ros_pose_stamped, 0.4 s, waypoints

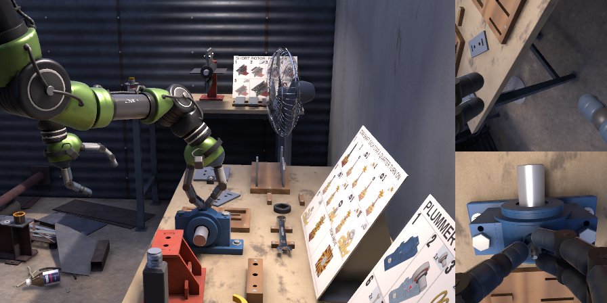R 514 39 925, -1 0 -100, -96 28 1, 3, tips 0 -11 145, 12 9 147, -12 10 147. L 281 245 939, 70 14 -70, -68 -19 -71, 80, tips 0 50 145, 12 -48 146, -12 -48 146. Base. Camera 286 -1050 1350, 24 93 -27, 97 -25 0
right_pose: {position: {x: 0.5144, y: 0.0387, z: 0.9254}, orientation: {x: 0.602, y: -0.799, z: -0.003, w: 0.005}}
right_gripper: {position: 0.0032}
right_thumb: {thumb_x: 0.0000, thumb_y: -0.0108, thumb_z: 0.1453}
right_index: {index_x: 0.0115, index_y: 0.0091, index_z: 0.1465}
right_middle: {middle_x: -0.0115, middle_y: 0.0101, middle_z: 0.1465}
left_pose: {position: {x: 0.2815, y: 0.2447, z: 0.9391}, orientation: {x: -0.730, y: 0.565, z: -0.253, w: 0.291}}
left_gripper: {position: 0.0802}
left_thumb: {thumb_x: 0.0000, thumb_y: 0.0497, thumb_z: 0.1450}
left_index: {index_x: 0.0115, index_y: -0.0475, index_z: 0.1465}
left_middle: {middle_x: -0.0115, middle_y: -0.0478, middle_z: 0.1464}
base: {forward: 0.0000, left: 0.0000, turn_left: 0.000}

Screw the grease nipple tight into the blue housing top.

right_pose: {position: {x: 0.5128, y: 0.0359, z: 0.9227}, orientation: {x: 0.075, y: -0.997, z: 0.000, w: 0.002}}
right_gripper: {position: 0.0025}
right_thumb: {thumb_x: 0.0000, thumb_y: -0.0102, thumb_z: 0.1453}
right_index: {index_x: 0.0115, index_y: 0.0103, index_z: 0.1473}
right_middle: {middle_x: -0.0115, middle_y: 0.0098, middle_z: 0.1469}
left_pose: {position: {x: 0.2817, y: 0.2446, z: 0.9391}, orientation: {x: -0.730, y: 0.565, z: -0.252, w: 0.291}}
left_gripper: {position: 0.0803}
left_thumb: {thumb_x: 0.0000, thumb_y: 0.0495, thumb_z: 0.1450}
left_index: {index_x: 0.0115, index_y: -0.0478, index_z: 0.1465}
left_middle: {middle_x: -0.0115, middle_y: -0.0480, middle_z: 0.1464}
base: {forward: -0.0001, left: 0.0000, turn_left: 0.000}
